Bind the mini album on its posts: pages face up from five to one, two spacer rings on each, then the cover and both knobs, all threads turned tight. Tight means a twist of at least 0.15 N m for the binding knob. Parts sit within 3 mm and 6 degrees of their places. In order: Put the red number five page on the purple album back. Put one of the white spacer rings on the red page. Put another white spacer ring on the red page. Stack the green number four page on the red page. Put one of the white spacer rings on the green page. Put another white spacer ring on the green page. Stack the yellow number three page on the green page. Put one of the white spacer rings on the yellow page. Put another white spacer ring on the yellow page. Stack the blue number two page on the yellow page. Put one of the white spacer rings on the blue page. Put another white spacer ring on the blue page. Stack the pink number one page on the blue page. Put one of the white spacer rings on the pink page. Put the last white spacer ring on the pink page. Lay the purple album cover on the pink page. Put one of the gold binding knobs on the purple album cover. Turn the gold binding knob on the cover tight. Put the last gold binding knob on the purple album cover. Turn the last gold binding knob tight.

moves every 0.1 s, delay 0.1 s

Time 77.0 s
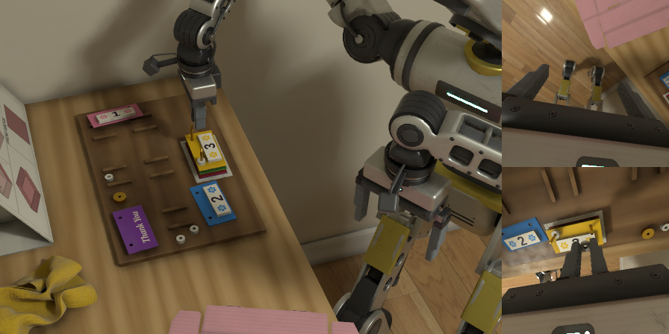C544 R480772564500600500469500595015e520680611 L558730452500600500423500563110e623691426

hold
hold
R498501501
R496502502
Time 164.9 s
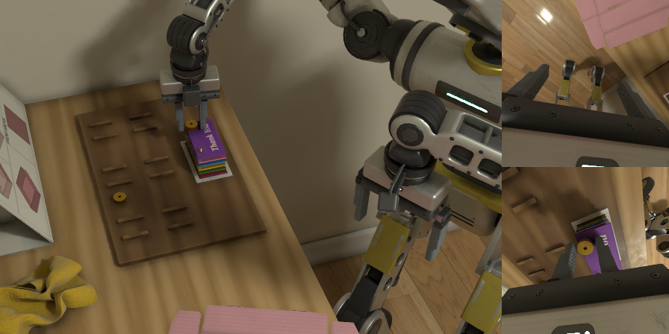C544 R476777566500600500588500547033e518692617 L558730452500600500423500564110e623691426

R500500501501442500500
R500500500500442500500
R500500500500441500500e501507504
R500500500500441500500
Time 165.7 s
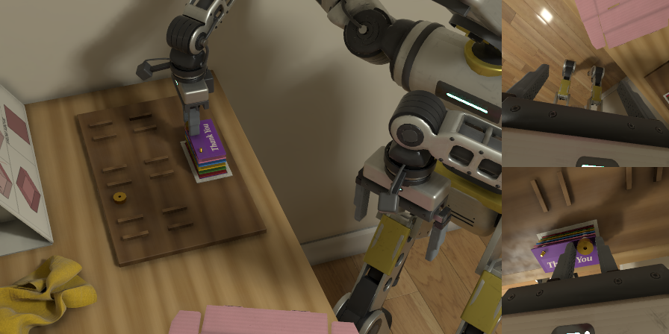C544 R476777567500600500450500587033e518695619 L558730452500600500423500563110e623692426

R500500500500442500500
R500500500500442500500e501507504
R500500500500442500500
R500500500500441500500
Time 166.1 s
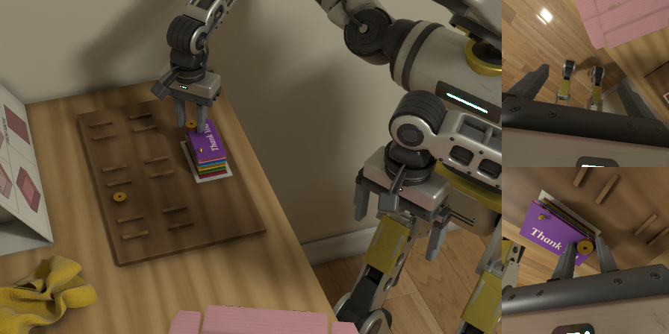C544 R476777567500600500400500508033e518698620 L558730452500600500423500564110e623691426

R500500500500441500500
R500500500500442500500
R500500500500442500500
R500500500500442500500
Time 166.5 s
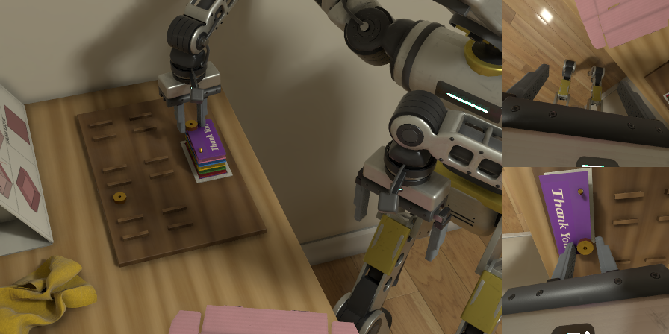C544 R476777567500600500429500430033e518698620 L558730452500600500423500564110e623691426

R500500500500442500500
R500500500500441500500e500505502
R500500500501441500500
R500500500501442500500
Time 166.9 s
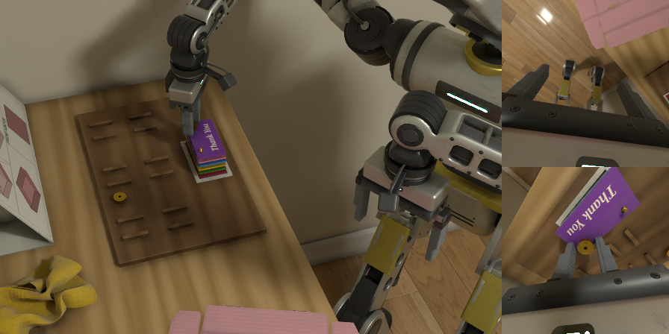C544 R476777567500600500496500400033e518700621 L558730452500600500423500564110e623691426

R500500500500445500500
R500500500500459500500
R500500500500474500479
R500500500500487500500
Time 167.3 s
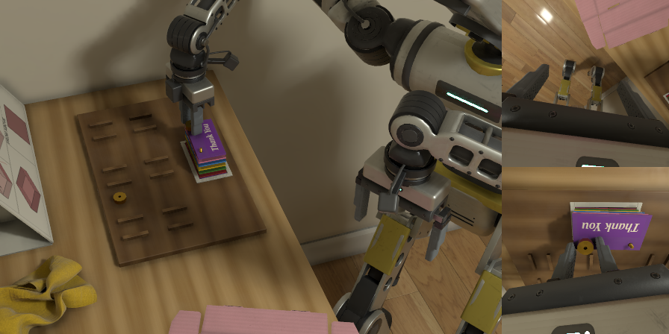C544 R476777567500600500560500420032e518700621 L558730452500600500423500564110e623691426

hold
hold
R500500500500502500500
R500500500500507500500
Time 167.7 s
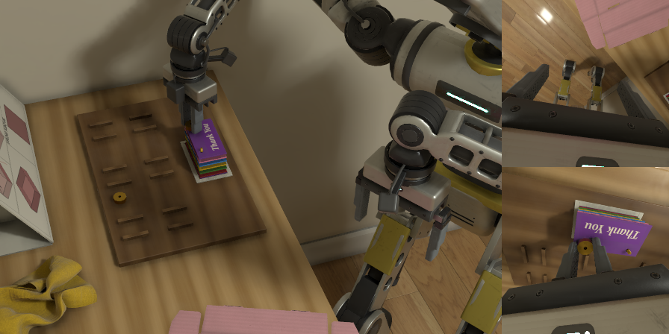C544 R476777567500600500566500425023e518700621 L558730452500600500423500563110e623691426

R500500500500516500500
R500500500500532500500e500502500
R500500500500546500500
R500500500500553500500
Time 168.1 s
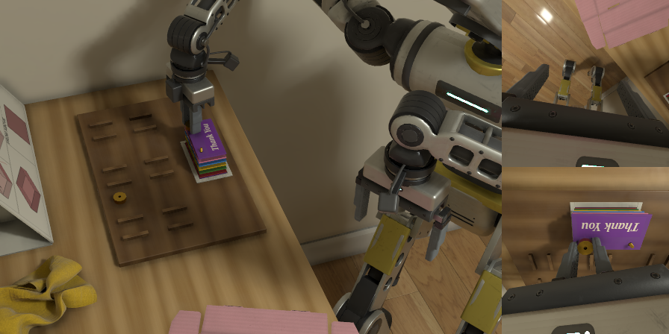C544 R476777567500600500537500407023e519700621 L558731452500600500423500563110e623692426

R500500500500555500500
R500500500500555500500
R500500500500556500500
R500500500500556500500e500499500
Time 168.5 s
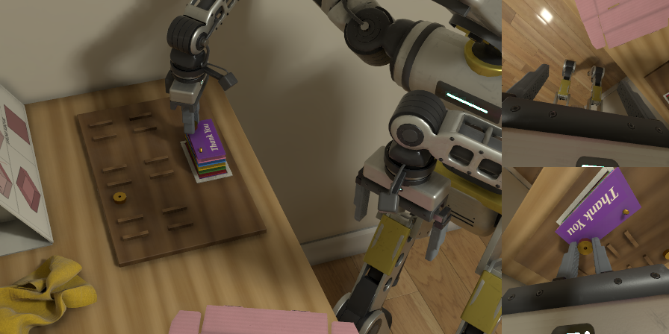C544 R476777567500600500459500409022e518698620 L558730452500600500423500563110e623692426

R500500500500556500500
R500500500500556500500
R500500500500556500500
R500500500500556500500
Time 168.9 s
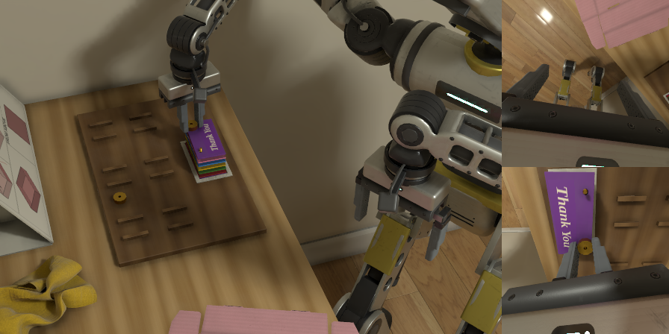C544 R476777567500600500405500469022e518697620 L558730452500600500423500564110e623692426

R500500500500556500500e500499500
R500500500500556500500
R500500500500556501500
R500500500500556501500
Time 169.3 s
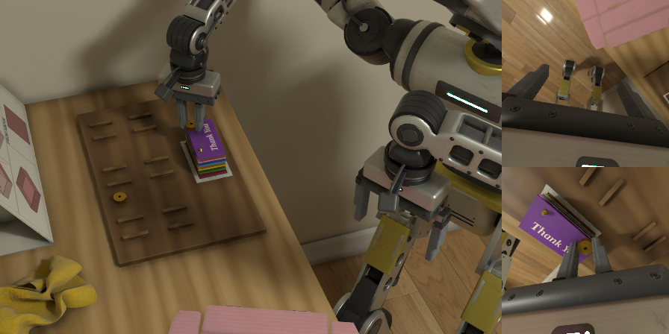C544 R476777567500600500418500557022e518696619 L558730452500600500423500564110e623691426

R500500500500556500500
R499500500500556500500e500500500
R500500500500556500500
R500500500500556500500
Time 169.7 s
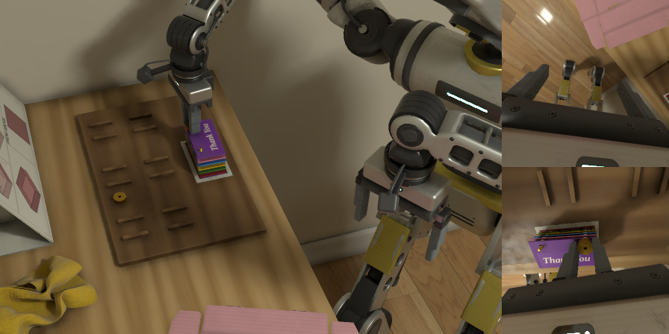C544 R476777567500600500475500597022e518695619 L558731452500600500423500563110e623692426

R500500500500556500500
R500500500500556500500
R500500500500556500500
R500500500500556500500e499497497
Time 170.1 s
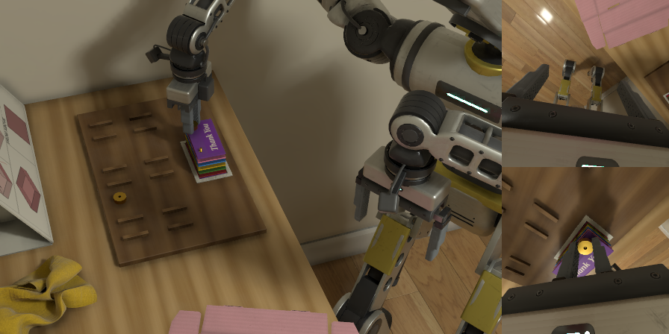C544 R476777567500600500554500584022e518693618 L558730452500600500423500563110e623691426

R500500500500557500500
R500500500500556500500
R500500500500553500500
R500500500500540500500e499499499
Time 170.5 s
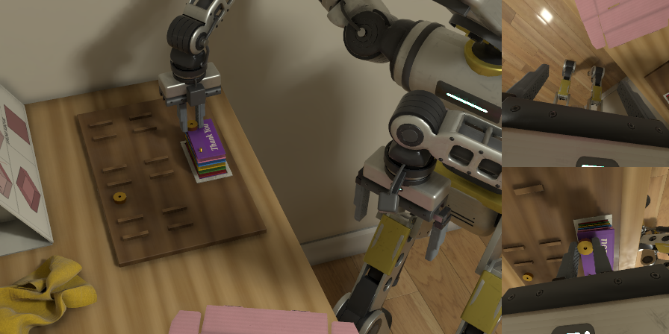C544 R476777567500600500599500512024e518691616 L558730452500600500423500564110e623692426

R499500500500526500500
R500501500500513500500
hold
hold
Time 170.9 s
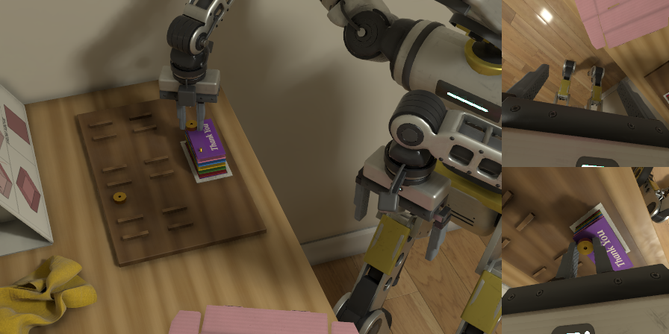C544 R476777567500600500599500488024e518691617 L558730452500600500423500564110e623691426

hold
R500500500500508500500
R500500500500515500500
R500500500500518500500
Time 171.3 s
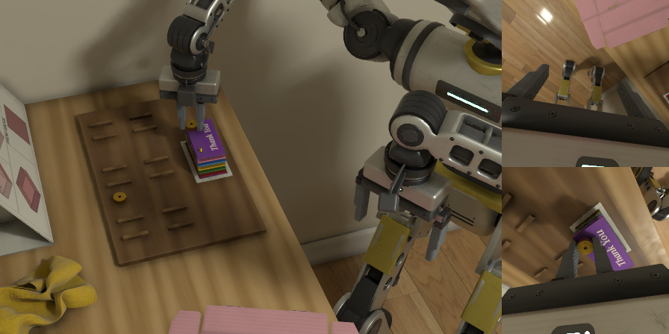C544 R476777567500600500597500478024e518690616 L558731452500600500423500564110e623691426

R500500500500517500500
R500500500500510500500
hold
hold
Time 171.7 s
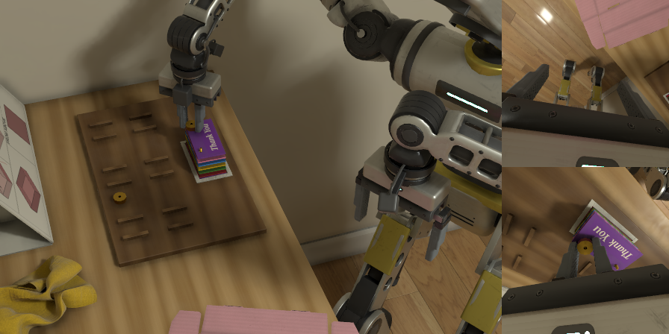C544 R476777567500600500593500463023e518690616 L558730452500600500423500563110e623691426

R500500500500500500511
hold
hold
hold
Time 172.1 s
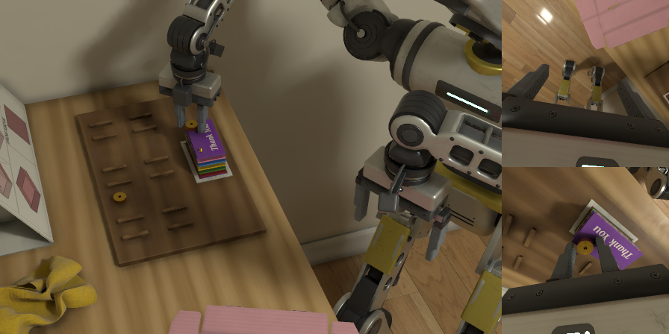C544 R476777567500600500593500463034e518690616 L558730452500600500423500564110e623691426

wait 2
R500495500
R500490500
R499486499500497500500
R497486497500491500500
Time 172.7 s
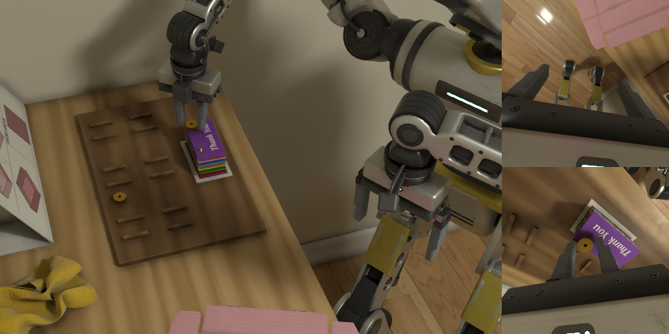C544 R476774566500600500593500464034e519689616 L558730452500600500423500564110e623691426

R494491493500479500500
R491497489500466500500
R488500486500457500500
R486500484500452500500
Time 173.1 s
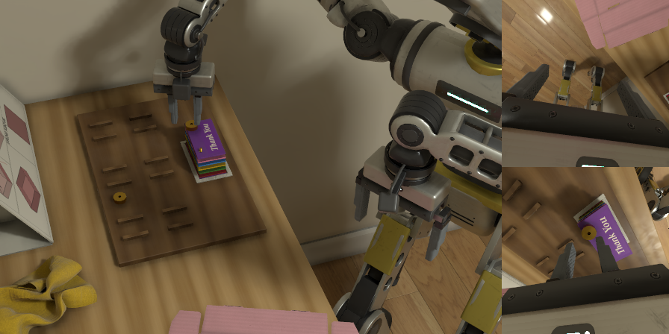C544 R472771562500600500600500508034e515693616 L558730452500600500423500564110e623691426

R486500483500450500500e483525494
R486501484500449500500
R486500484500449500500
R486500484500449500500
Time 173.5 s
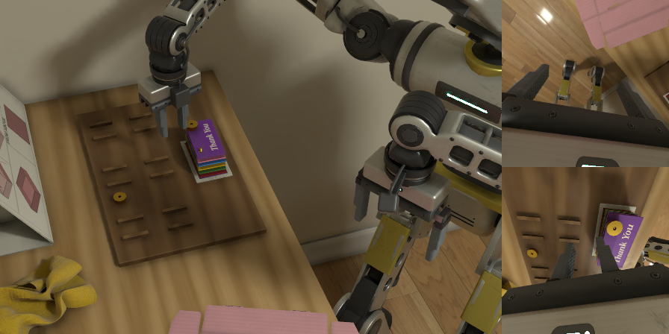C544 R466771555500600500568500574034e508703613 L558730452500600500423500563110e623692426

R487500483500449500500
R486500483500449501500
R486500484500449501500
R486501484500449500500
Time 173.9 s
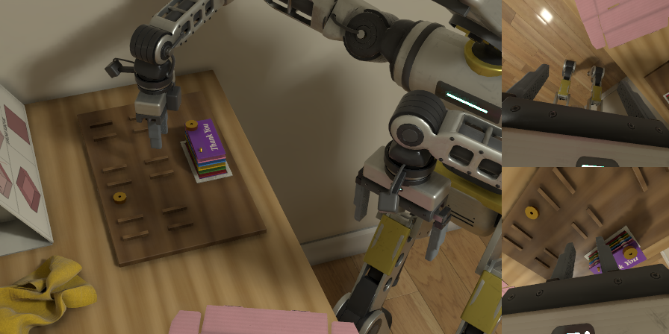C544 R460771548500600500499500600034e502715607 L558730452500600500423500564110e623692426

R486501484500449500500
R486500484500450501500
R487500483500450501500e490522479
R487500483500449500500e491518478
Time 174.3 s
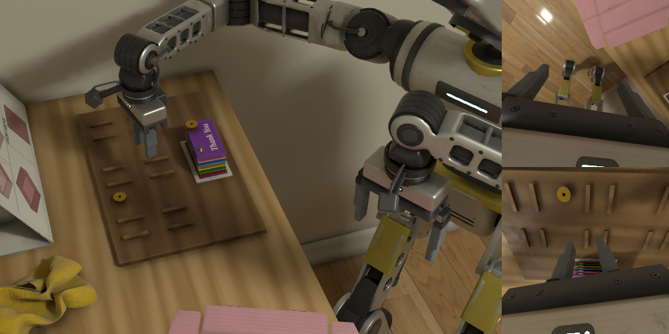C544 R454771541500600500425500566034e497727599 L558730452500600500423500564110e623692426

R486502483500449500500
R486505484500449500500
R486514484500449500500
R487522484500449500500
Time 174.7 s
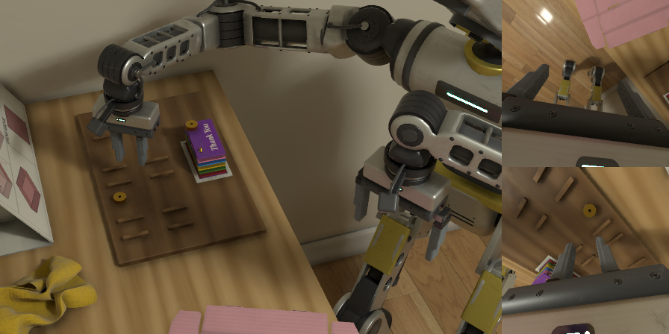C544 R447775534501600500400501498034e493734589 L558730452500600500423500564110e623691426

R488526485500453501500
R489522487500459501500
R492514491500472500500
R496505495499484500500
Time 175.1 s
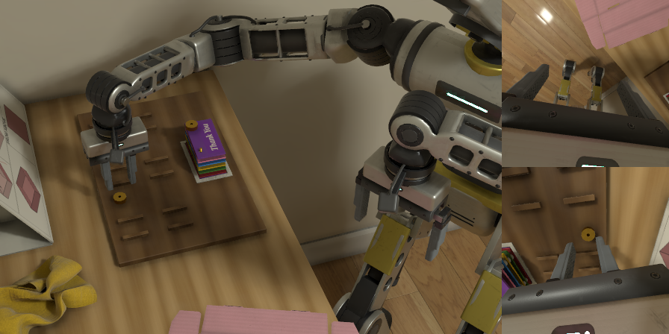C544 R443783529501600500414501449034e492737582 L558731452500600500423500564110e623691426

R498501498
R500500500500498500500
hold
hold
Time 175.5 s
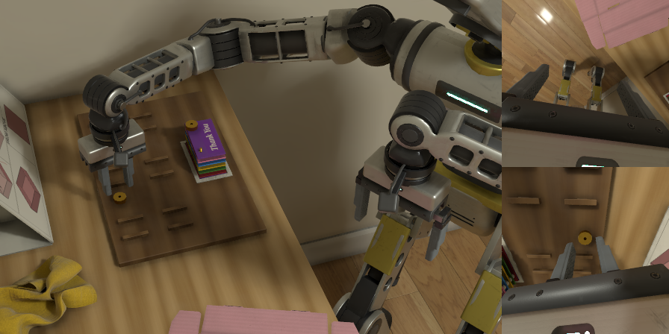C544 R443783529500600500416500446034e491737582 L558730452500600500423500563110e623691426

R500501500
R500502500
R501507499
R501512499500501501500
R500515500
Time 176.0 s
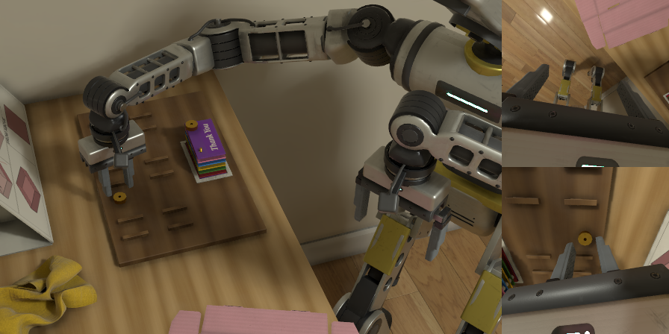C544 R443786529500600500416500446034e492738582 L558730452500600500423500563110e623691426

R500514500500500500500
R500511500
R500506500
hold
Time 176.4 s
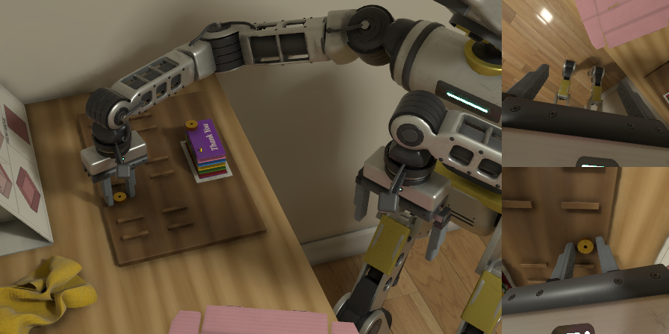C544 R443791529500600500416500446034e492740582 L558730452500600500423500564110e623691426

hold
R500500500500500500484
hold
R500501500
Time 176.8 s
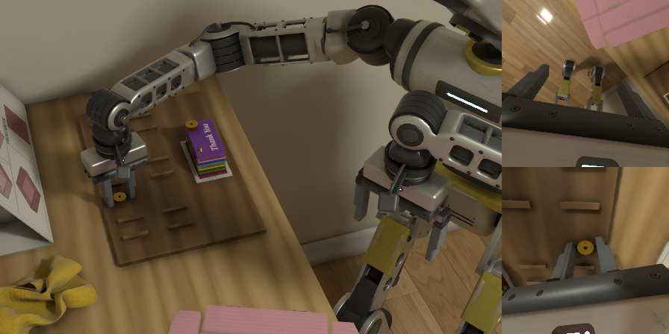C544 R443791529500600500416500446023e492740582 L558730452500600500423500564110e623691426

hold
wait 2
R500497500
R501491501500498500500
R505480503500492500500
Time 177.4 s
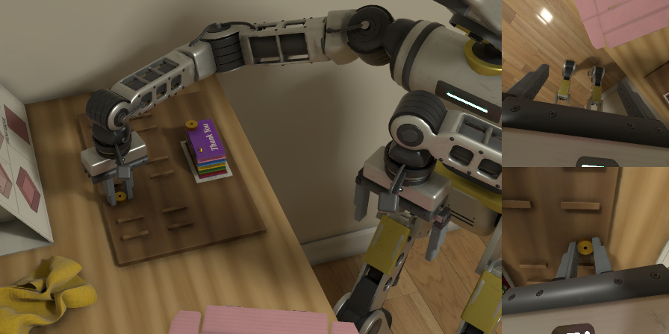C544 R444789529500600500416500445023e492739582 L558731452500600500423500564110e623691426

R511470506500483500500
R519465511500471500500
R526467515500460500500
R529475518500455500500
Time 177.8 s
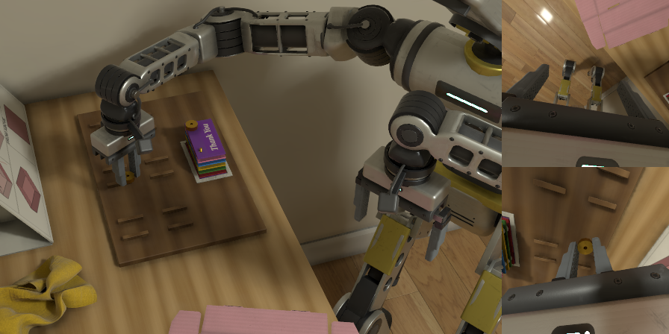C544 R451776533499600500444499417023e493732591 L558730452500600500423500563110e623691426

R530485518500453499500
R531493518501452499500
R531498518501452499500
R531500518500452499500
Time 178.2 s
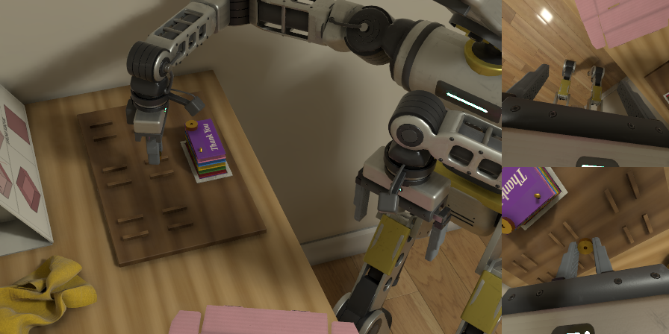C544 R464771540499600500511500401024e499721603 L558730452500600500423500563110e623691426

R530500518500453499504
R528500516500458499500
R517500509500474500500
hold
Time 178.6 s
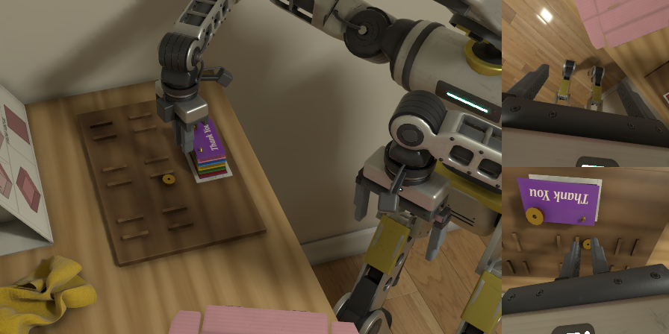C544 R475771546499600500564500423018e506709611 L558730452500600500423500563110e623691426

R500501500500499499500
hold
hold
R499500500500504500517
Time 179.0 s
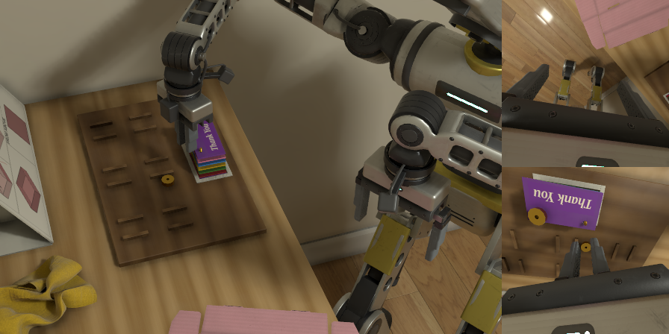C544 R475772546500600500564500423018e505709611 L558730452500600500423500564110e623691426

R498500499500510500500
R496500497500523500500
R494500496500536500500
R492500496500545500500
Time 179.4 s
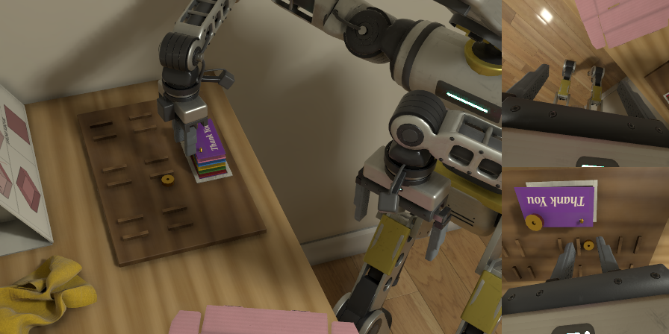C544 R473772545500600500528500404035e504711610 L558730452500600500423500564110e623691426

R491500496500550500500
R491501495500552500500
R491503495500552500500
R492512494500552500500
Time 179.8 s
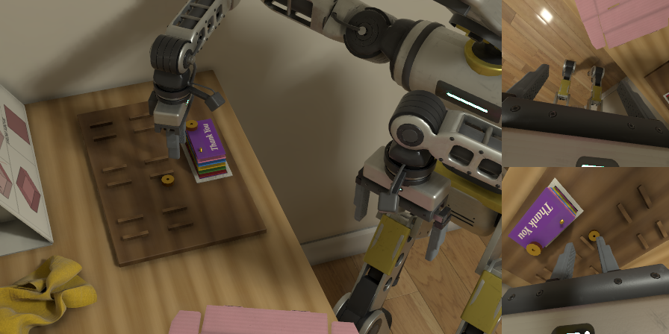C544 R469773543500600500454500411035e502715608 L558730452500600500423500564110e623691426

R491521495500552500500
R492525496500549500500
R493523496500543500500
R495515497500529500500
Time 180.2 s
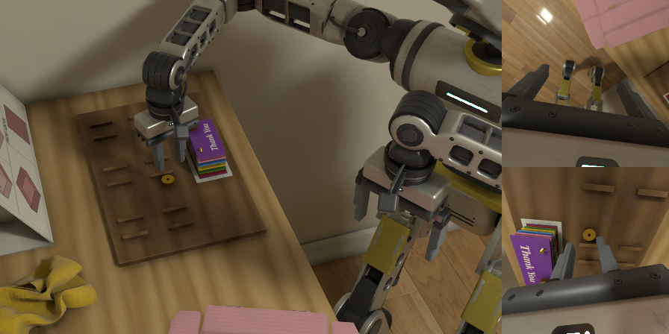C544 R466783541501600500409501458035e500720605 L558730452500600500423500564110e623691426

R497506498500516501500
R499501499500507501500
hold
hold
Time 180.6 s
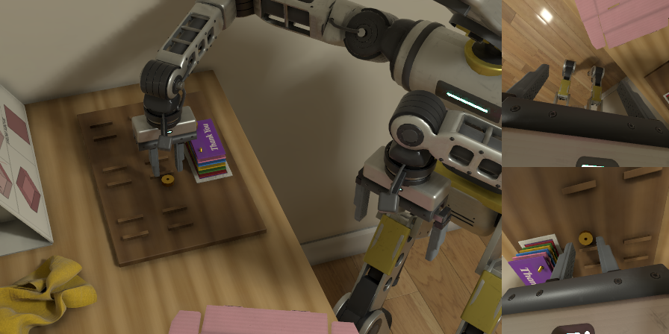C544 R466783541500600500405500467035e500721604 L558730452500600500423500563110e623691426

R500500500
R500502500
R500506500
R500511500
R499515500500499500500
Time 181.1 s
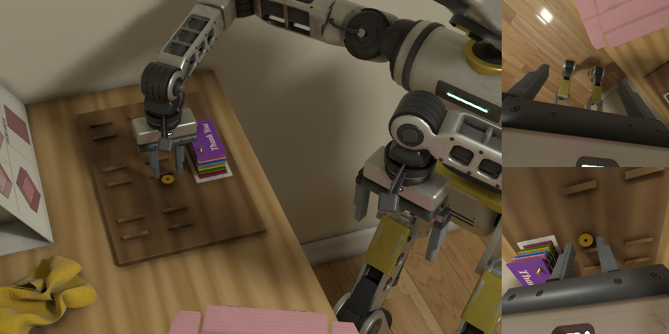C544 R466787541500600500406500467035e499722604 L558730452500600500423500564110e623691426

R499515500
R500511500
R500506500
hold
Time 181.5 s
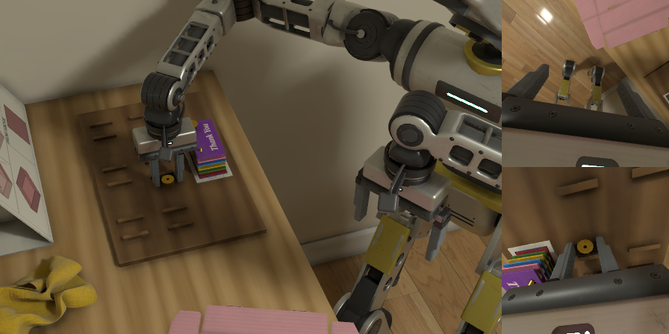C544 R465790541500600500406500466035e499723604 L558730452500600500423500564110e623691426

hold
R501500500500500499483
hold
hold
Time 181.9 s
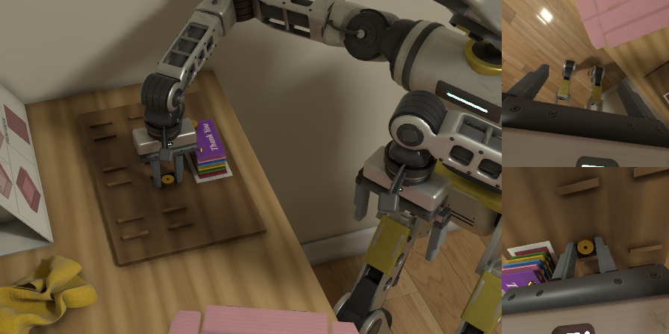C544 R466791541501600500406501466024e499723604 L558730452500600500423500564110e623691426

hold
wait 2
R500496500500497501500
R501491501500492500500
R504480502500480500500
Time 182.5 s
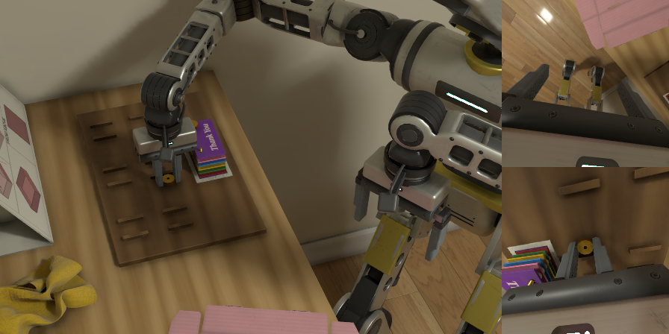C544 R466789541500600500408500461024e499723604 L558730452500600500423500564110e623691426

R507470504500469500500
R509465505500460500500
R510467506500454500500
R510475506500452500500
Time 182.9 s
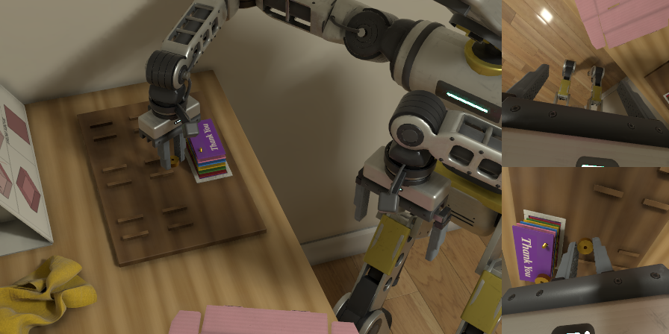C544 R470774543500600500450500414024e502715607 L558730452500600500423500563110e623691426

R510485506500452500500
R510494506500452500500
R510499506500451500500
R510500506501451500500e505495505
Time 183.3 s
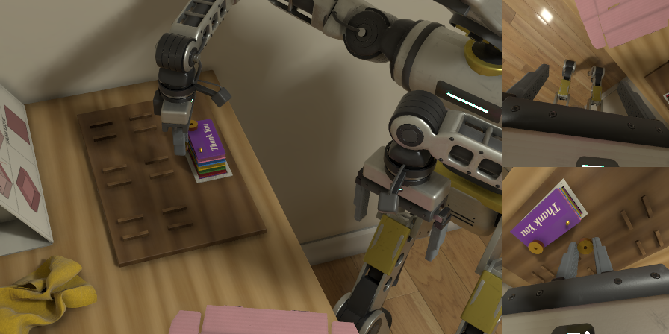C544 R474772545500600500510500400024e505709610 L558730452500600500423500564110e623691426

R510500505501453500500e505495505
R509500504500456500500
R508500505500462499500
R505500503500475499500
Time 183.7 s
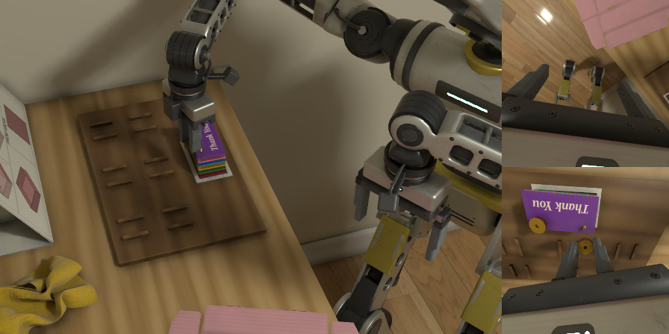C544 R478772548500600500570500429024e507706612 L558730452500600500423500564110e623691426

R502500501500488500500
R501500500500495500500
R500500501500498500500
R500500501500499500500
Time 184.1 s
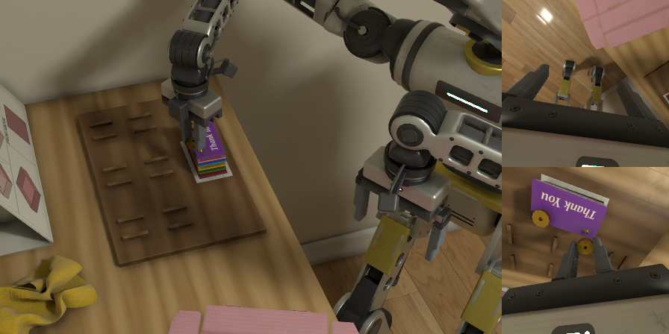C544 R478772548500600500576500434024e508706613 L558730452500600500423500564110e623691426

R500500500
hold
hold
R502501501
R504502502
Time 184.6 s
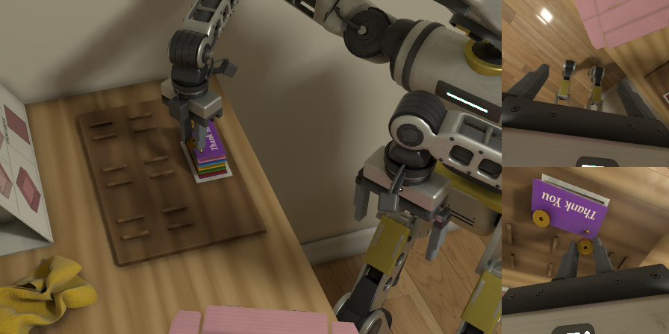C544 R479772548500600500576500435024e508706613 L558730452500600500423500564110e623691426

R507503504
R508504504
R506504502
R502504501
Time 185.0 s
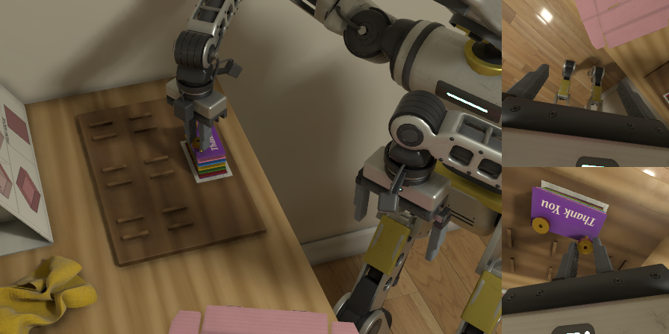C544 R481773549500600500576500435024e509703614 L558730452500600500423500563110e623691426

R500504500
R500503500500500501500
R500504500
R500504500
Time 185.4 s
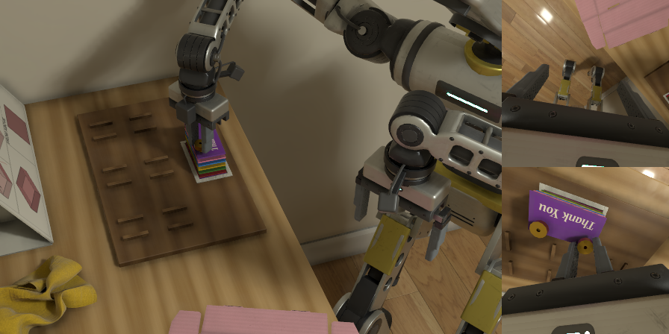C544 R482775549500600500576500435024e509703614 L558730452500600500423500564110e623691426

R500504500
R500503500
hold
hold
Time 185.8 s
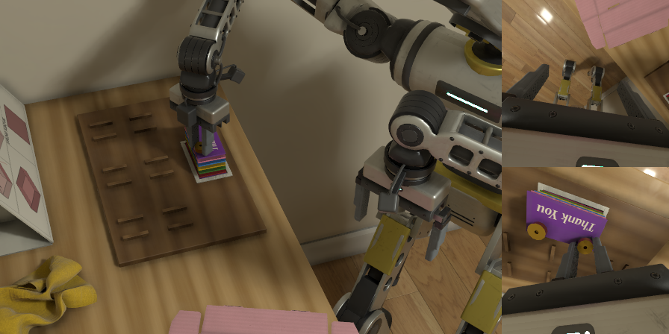C544 R482776549500600500576500435024e509704614 L558730452500600500423500564110e623691426

R500501500500507500500
R500501500500517500500
R500501500500533500500
R500501500500547500500
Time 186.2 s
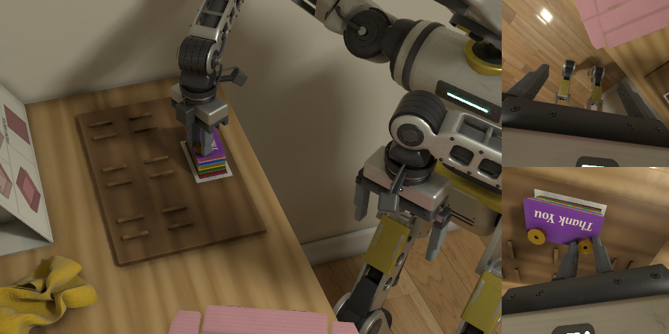C544 R481776549500600500557500418024e509703614 L558730452500600500423500564110e623691426

R500501500500555500500
R500501500500557500500
R500501500500558500500
R500501500500558500500
